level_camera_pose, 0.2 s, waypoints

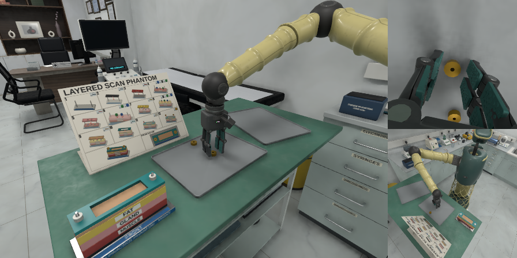R 64 392 632, 0 100 1, -92 0 -40, 39. Camera 431, -1 44 90, 100 2 0
R516598408500600501408500460039

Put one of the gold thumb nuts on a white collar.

R516601408499600501408500460039
